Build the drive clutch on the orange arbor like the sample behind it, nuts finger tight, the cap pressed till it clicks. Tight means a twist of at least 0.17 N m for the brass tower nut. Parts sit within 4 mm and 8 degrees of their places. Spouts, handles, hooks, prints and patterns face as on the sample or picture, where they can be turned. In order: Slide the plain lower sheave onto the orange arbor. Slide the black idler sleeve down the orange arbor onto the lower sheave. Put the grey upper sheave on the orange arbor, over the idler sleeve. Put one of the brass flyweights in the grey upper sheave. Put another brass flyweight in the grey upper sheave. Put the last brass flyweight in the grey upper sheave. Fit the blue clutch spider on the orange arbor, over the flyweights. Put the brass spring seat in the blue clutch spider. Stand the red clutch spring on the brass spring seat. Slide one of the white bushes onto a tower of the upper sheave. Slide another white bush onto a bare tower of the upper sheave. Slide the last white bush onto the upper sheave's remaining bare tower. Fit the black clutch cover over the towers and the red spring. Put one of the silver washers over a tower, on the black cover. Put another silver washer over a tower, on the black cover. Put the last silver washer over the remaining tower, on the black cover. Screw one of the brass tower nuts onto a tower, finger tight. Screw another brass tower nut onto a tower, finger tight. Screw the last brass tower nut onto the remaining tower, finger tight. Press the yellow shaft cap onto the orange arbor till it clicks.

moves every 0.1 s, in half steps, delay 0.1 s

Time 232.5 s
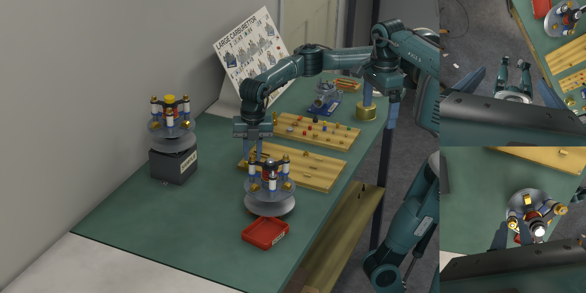C531 R517757660498600501597501522023e561708721 L593702620501600500470500595110e636659559

R500500500501384498500
R500500500500382500500
R500500500500382500500
R500500500501382498500
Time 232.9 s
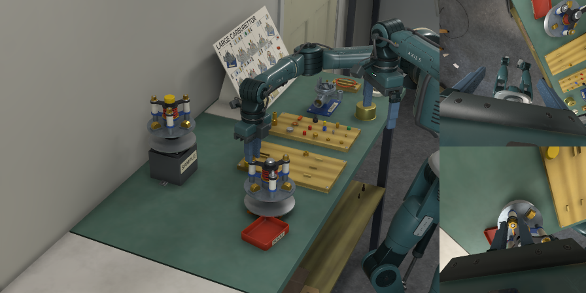C531 R517758660498600501546500589023e561708722 L593702620501600500470500595110e636659559

R500500500501390498500
R500500500500430500500
hold
hold
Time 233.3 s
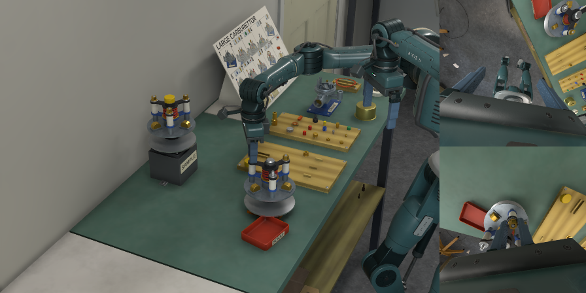C531 R517758660499600501484499599023e561707722 L593702620501600500470500595110e636659559

hold
R500500500500500500485
hold
hold
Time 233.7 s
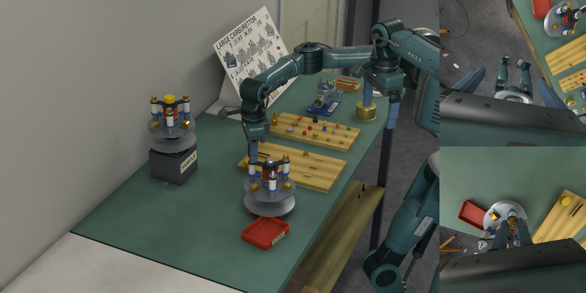C531 R517757660499600501484499599015e561707722 L593702620501600500470500595110e636659559

hold
R500500500500526500500
R500500500500572500500
R500500500500606500500
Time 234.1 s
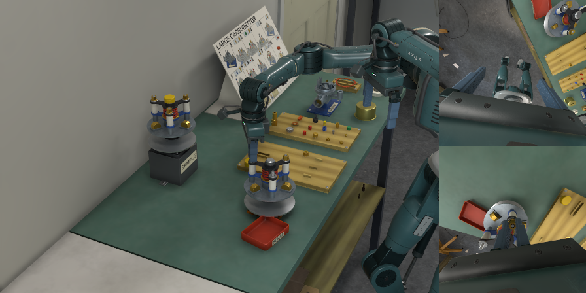C531 R517757660499600500498500600014e561707722 L593702620501600500470500595110e636659559

R501500498500616500500
R498500499502618501500
R498502499502618501500
R498502499502618501500
